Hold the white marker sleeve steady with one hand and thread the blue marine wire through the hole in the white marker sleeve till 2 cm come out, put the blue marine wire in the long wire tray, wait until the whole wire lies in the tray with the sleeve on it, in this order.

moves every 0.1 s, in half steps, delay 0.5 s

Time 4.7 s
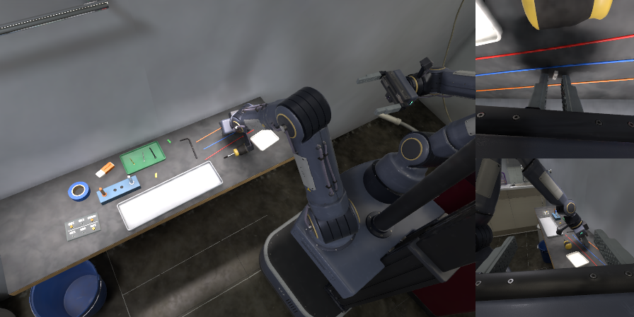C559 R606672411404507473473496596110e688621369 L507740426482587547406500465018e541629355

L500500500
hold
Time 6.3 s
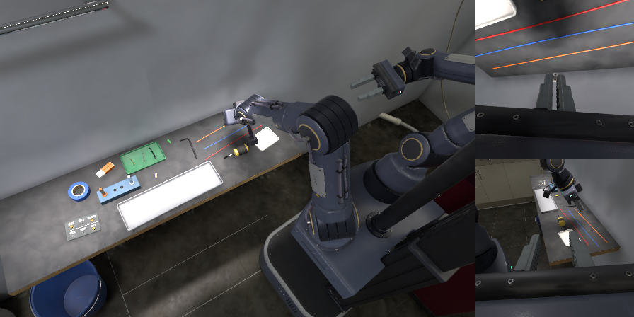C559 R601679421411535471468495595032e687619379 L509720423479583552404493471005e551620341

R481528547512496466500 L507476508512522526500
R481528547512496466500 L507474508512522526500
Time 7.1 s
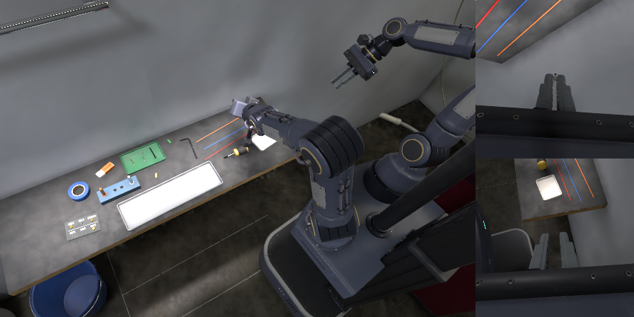C559 R591692442441578478461497592014e680620404 L512707426471561574409458499005e549619328

R493512523506498483500 L511478505512522526500
R496508518505500489500 L511478505512522526500e496502507
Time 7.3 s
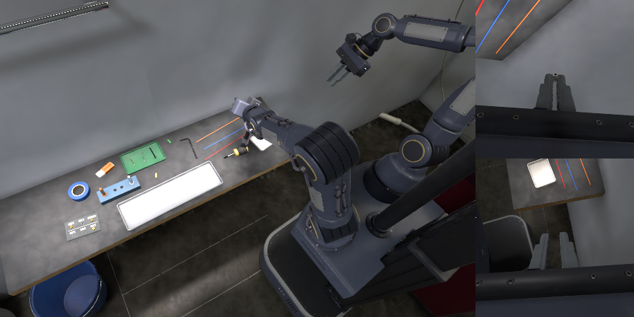C559 R589695447452585481460498591014e676621411 L512704427472554579414449504005e547620325

R498504508504500493500 L511478505514522527500
L513478506514524527500
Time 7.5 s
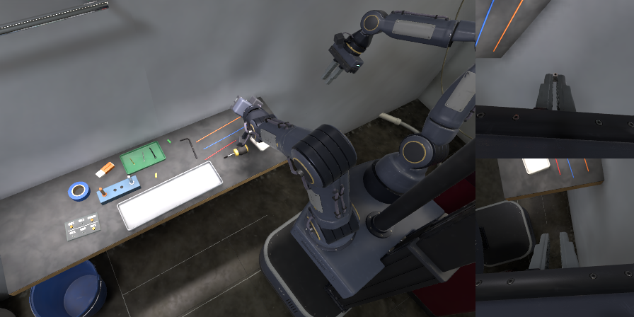C559 R587698451463591484458499591014e671623418 L513702428473547584420440508005e546620324

R501498498 L511480505512522526500
L513480504512522526500
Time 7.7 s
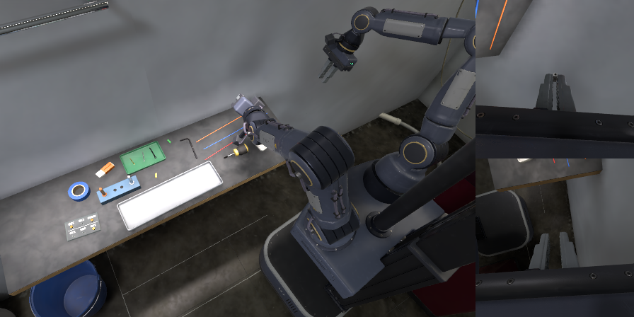C559 R586700455471595487457500590014e667624422 L514699429476540588428432511005e545621323

L513480504514524527500
L512480504514522525500
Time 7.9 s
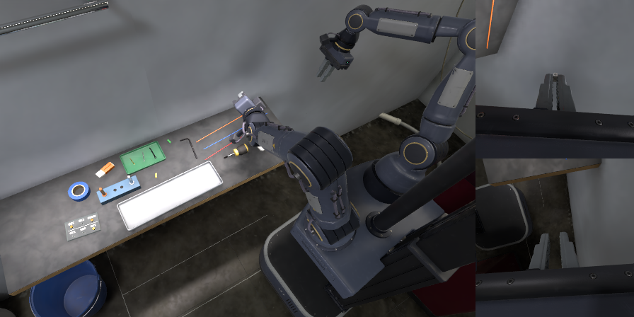C559 R585701457475596488457500590014e664625424 L515697429480534592436425514005e544621324

L512480504514522527500
L513480504512522526500
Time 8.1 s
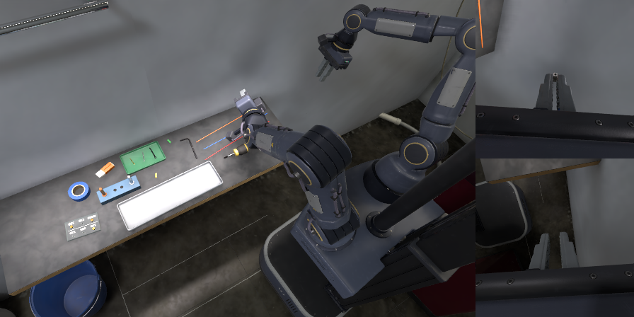C559 R585702457477597489457500590014e663625424 L516695430485528595445418515005e544621324

L513480504512522526500
L513482502513520524500
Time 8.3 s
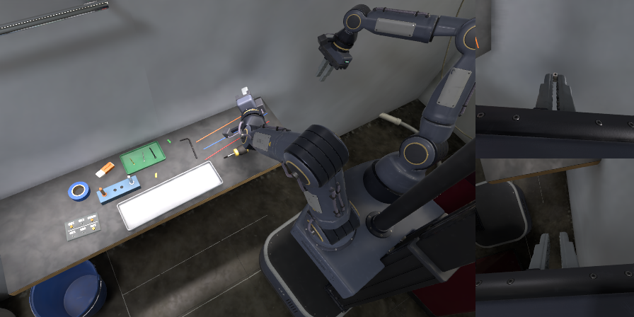C559 R585701457477597489457500590014e663625424 L518693431491522597455412516005e543621325

L511484501512518521500
L508486502509516518500
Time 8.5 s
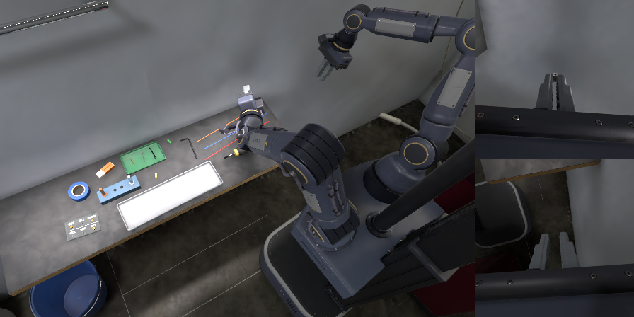C559 R585701457477597489457500590014e663625424 L519691431496518598463408515005e541622326

L506490501506512514500
L505492498505508509500
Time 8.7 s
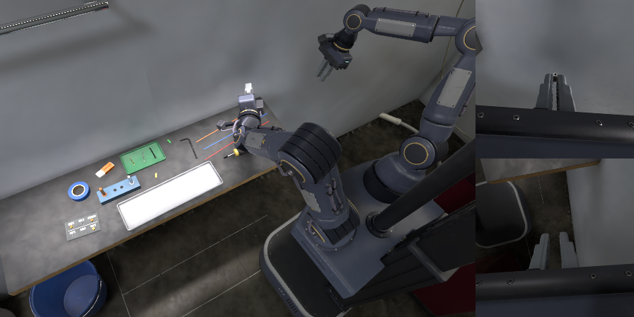C559 R585701457477597489457500590014e663625424 L520689432504512599476404513005e540623327

L503494499503504504500
hold
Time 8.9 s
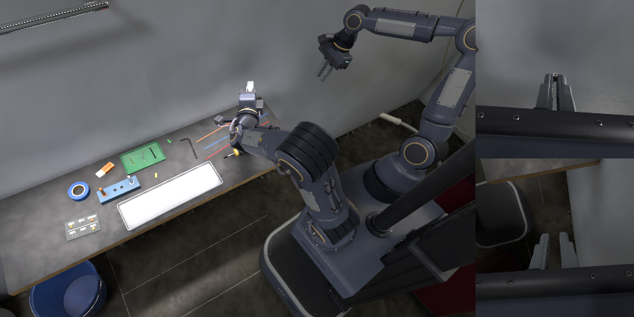C559 R585701457477597489457500590014e663625424 L521687432510508599486401510005e539623328

L503500499
hold
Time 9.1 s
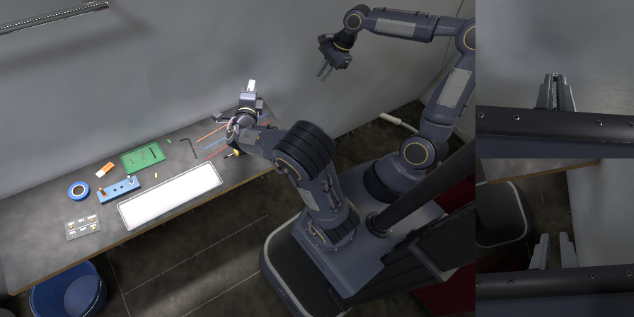C559 R585701457477597489457500590014e663625424 L522685433516506599493400507005e538624329

hold
hold
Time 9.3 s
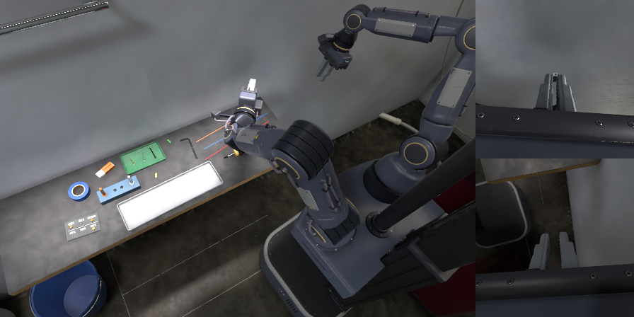C559 R585701457477597489457500590014e663625424 L523685433519505598497400505005e538624329

hold
R504498497
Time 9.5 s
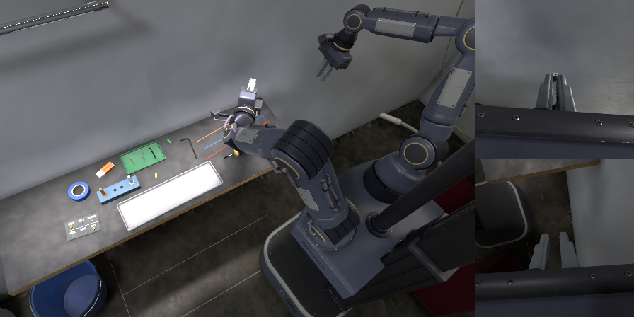C559 R585701457477597489457500590014e663625424 L523684433520504598498400505005e538624330

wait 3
B500503501
B500511504
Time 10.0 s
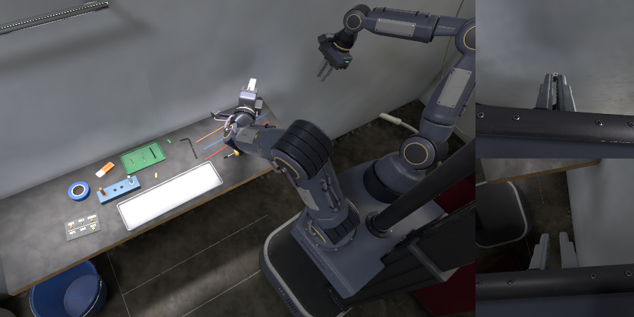C559 R585701457477597489457500590014e663625424 L523685433520504598498400505005e538624330

B499522508
B498534513
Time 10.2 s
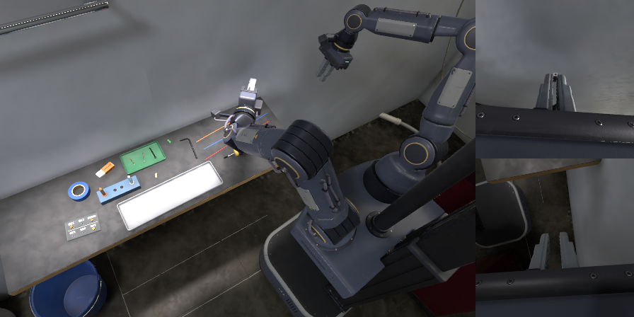C559 R585701457477597489457500590014e664625424 L523685433520504598498400505005e538624330

L496498494 B498544516
B497552519
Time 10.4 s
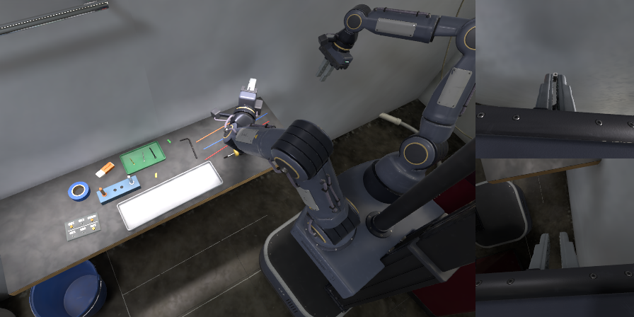C559 R585701457477597489457500590014e664625424 L523685433520504598498400505005e538624330

B497558522
B496562524
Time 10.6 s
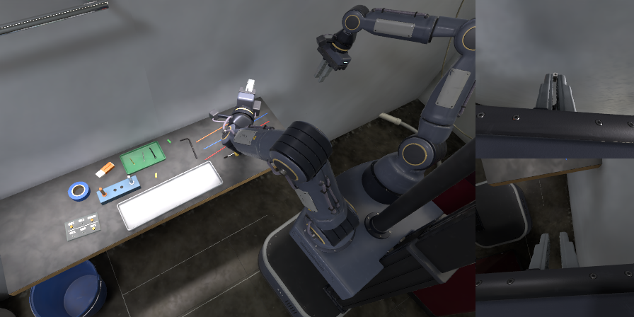C559 R583701455477597488456500590014e662625423 L520685431519505598498400505005e536624328

B496565524
B496567525
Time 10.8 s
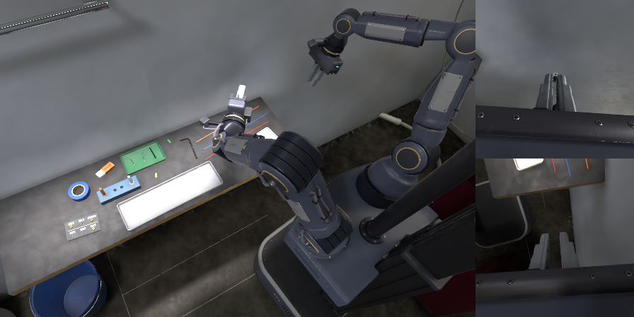C559 R573701449477597488454500589014e655625419 L512685423517505599498400505005e531624322

B497563524
B497559522
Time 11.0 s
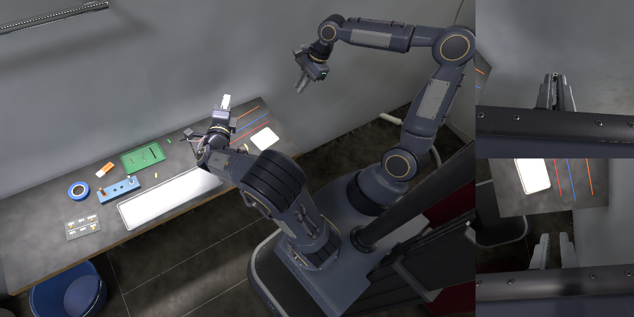C559 R560701440478597487451500587014e644625413 L499685412514505599497400505005e523624312

L504498502499500502500 B497552519
B497543516
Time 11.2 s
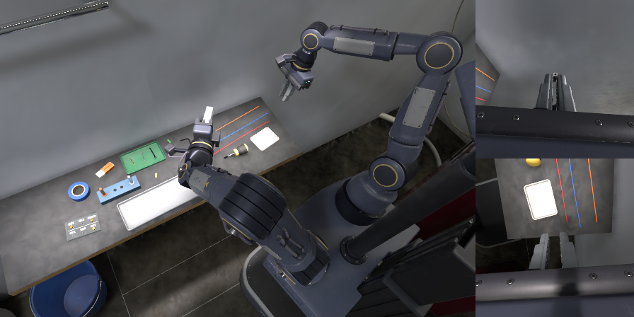C559 R547701429478597486448500586014e631625405 L487685399510505599497400505005e514624300

R504498502499500502500 B498532512
R505500503 B499521508
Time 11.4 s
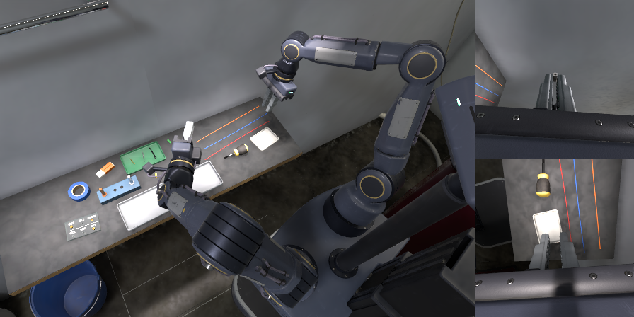C559 R532701417479597486445500584014e617625396 L473685384506504600497400505005e504624287

R504500502 B500509504
hold
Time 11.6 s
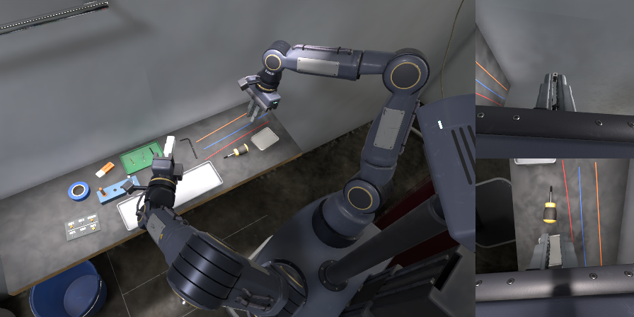C559 R520701406479597485442500582014e605625388 L462685371503504600497400505005e496624275

hold
hold
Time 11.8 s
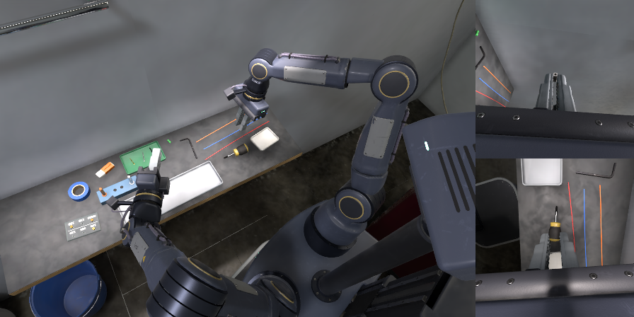C559 R512701398480597485441500580014e597625381 L455685362501505600497400505005e490624265

L500500496
hold
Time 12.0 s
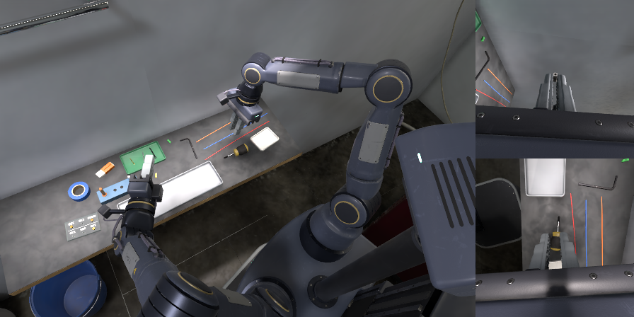C559 R509701395480597484440500580014e592625378 L452685359500505600497400505005e487624260

hold
hold
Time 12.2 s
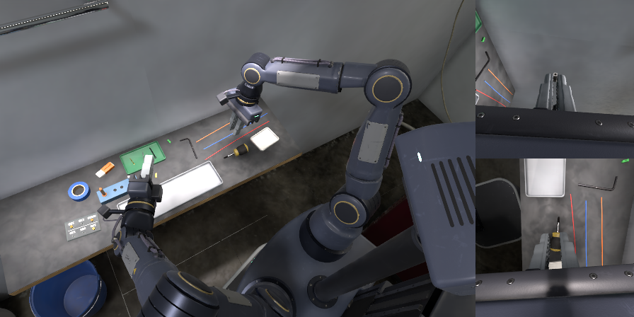C559 R508701395479597484440500580014e592625377 L452685359500505600497400505005e487624260

R496514509
R488532521
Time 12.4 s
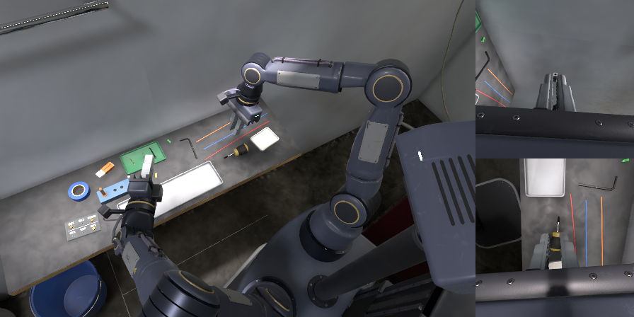C559 R508701395479597484440500580014e592625377 L452685358500505600497400505005e487624260

R481546529
R479552534
R473562540
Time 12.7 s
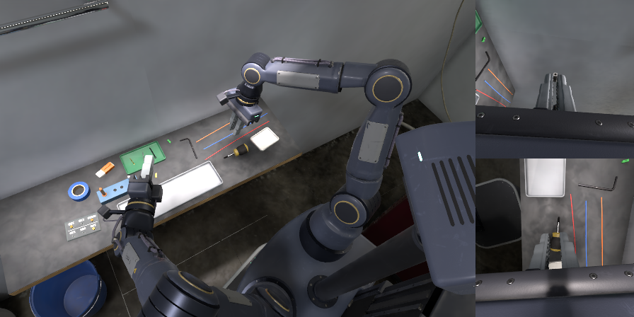C559 R508701395479597484440500580014e592625377 L452685358500505600497400505005e487624260

R472566542
R474562539
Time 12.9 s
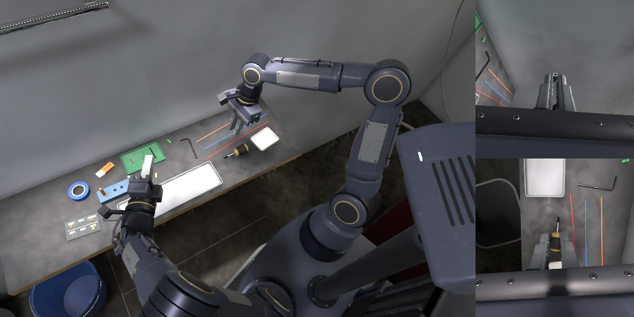C559 R508703395479597484440500580014e591625378 L452685358500505600497400505005e487624260

R479552534
R481544529
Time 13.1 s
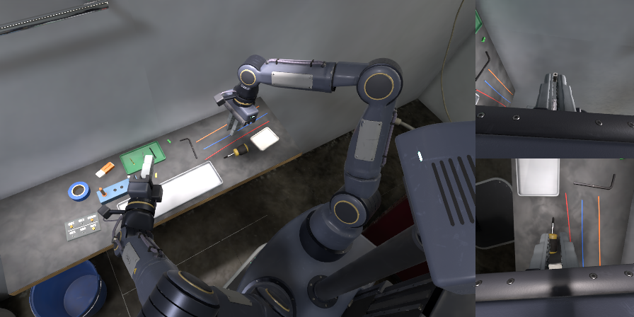C559 R506707398479597484440500580014e588627381 L452685358500505600497400505005e487624260

R485532522
R493516510
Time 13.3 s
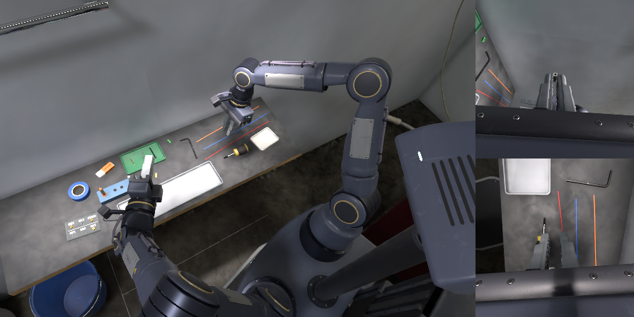C559 R503714403480597484440501580014e583631385 L452685358500505600497400505005e487624260

hold
R503498499
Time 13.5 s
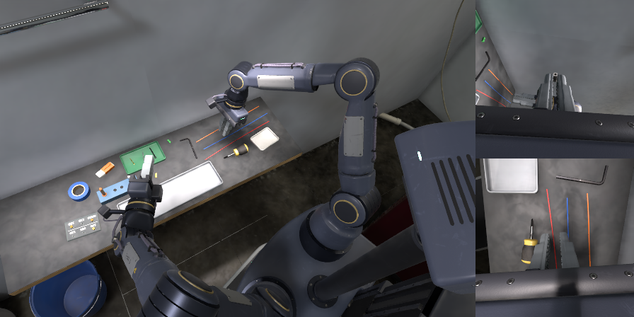C559 R500721407480597484440501580014e579634389 L452685358500505600497400505005e487624260

hold
R501502498503500499500
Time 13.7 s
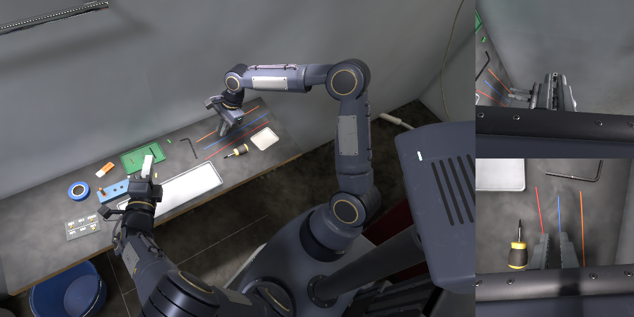C559 R498727411480597484440501580014e575638392 L452685358500505600497400505005e487624260

R500516496510502489500
R497532492516504477500
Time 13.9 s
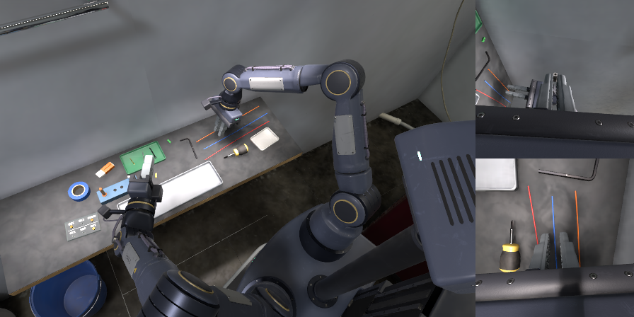C559 R496729412479597484440501580014e574639393 L452685358500505600497400505005e487624260

R497538492520504472500
R497538492520502474500e441514484
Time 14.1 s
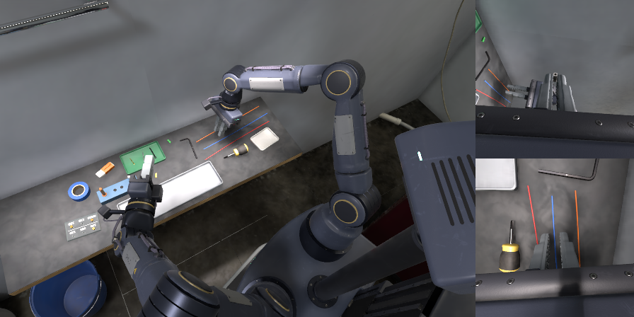C559 R497729412479597484440500580014e574639393 L452685358500505600497400505005e487624260

R500532496512502484500e461516494
R501528498
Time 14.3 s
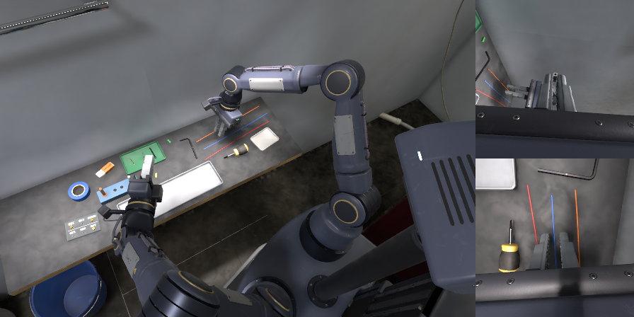C559 R497730412480597486440500580014e574639393 L452685358500505600497400505005e487624260

R502522501503500499500
R502518501
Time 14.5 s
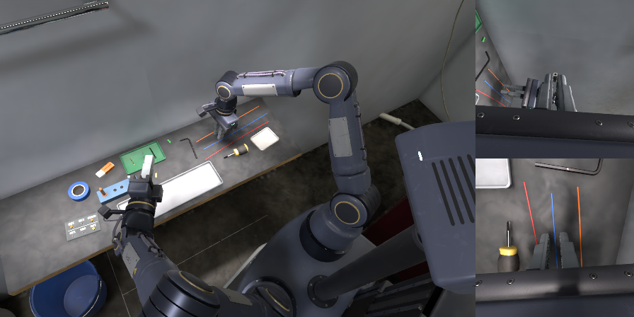C559 R496734411490599492441500581014e569640391 L452685358500505600497400505005e487624260

R501510498
hold
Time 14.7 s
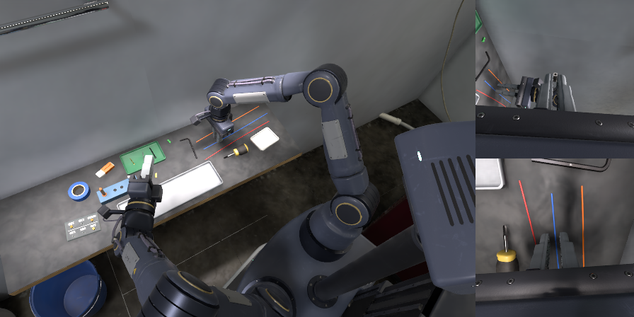C559 R496738411499600499442500581014e563641389 L452685358500505600497400505005e487624260

hold
R503502499
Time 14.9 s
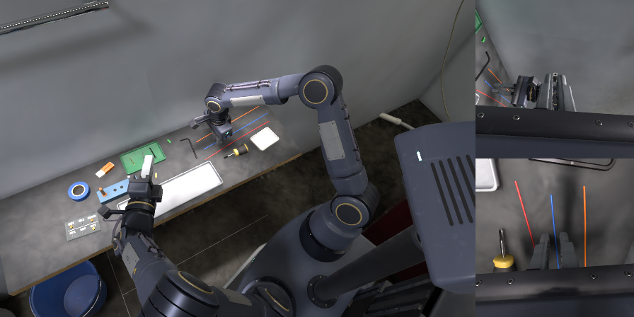C559 R496741411500600500442500582014e560642389 L452685358500505600497400505005e487624260

R503500499500500500497
R503500499500500500496
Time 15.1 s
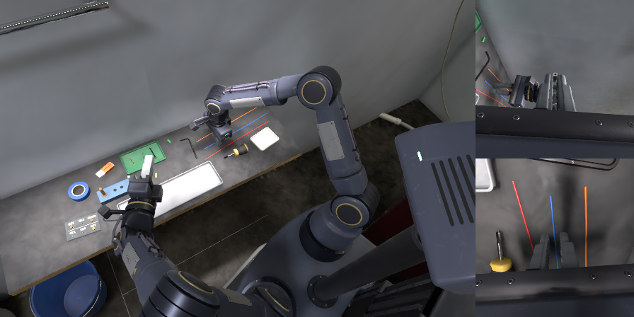C559 R496742411500600501442500581014e559643389 L452685358500505600497400505005e487624260

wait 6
R500500500500500500497
hold
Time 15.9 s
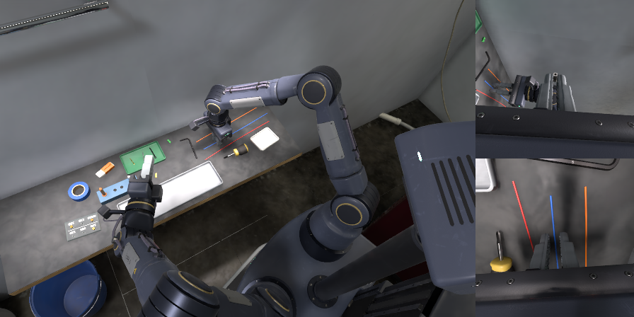C559 R496742411500600500442500581014e559643389 L452685358500505600497400505005e487624260

R502500501500500500497
hold
R503496499
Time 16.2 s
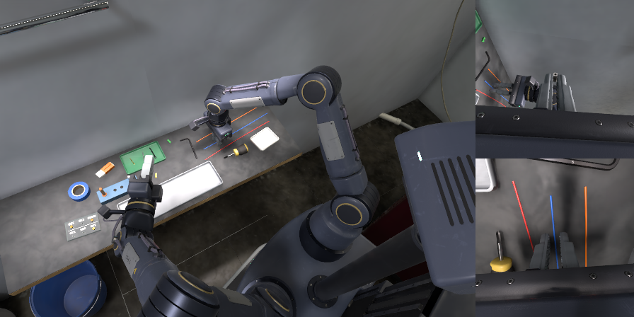C559 R496742411500600500442500581010e559643389 L452685358500505600497400505005e487624260

R504480500
R504458500
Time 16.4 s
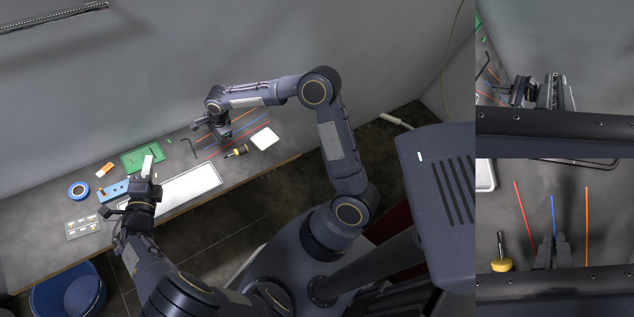C559 R496742411500600500442500581005e559643389 L452685358500505600497400505005e487624260

R504440502501500503500
R504432500
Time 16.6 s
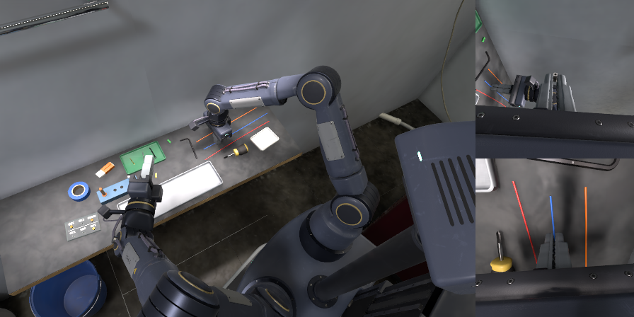C559 R496742411500600500442500581001e559643389 L452685358500505600497400505005e487624260

R505422498504500502500
R506414496507500504500
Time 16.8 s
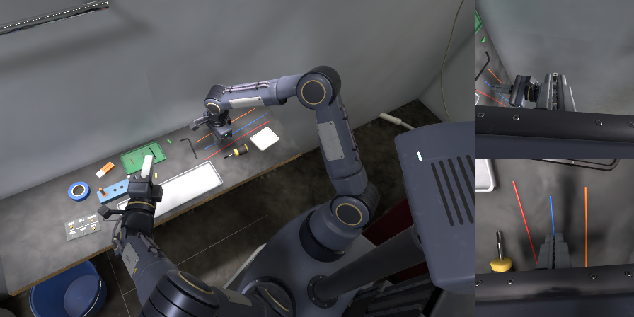C559 R496742411501600500442500581001e559643389 L452685358500505600497400505005e487624260

R505404494510500507500
R507396490512500508500e543466472
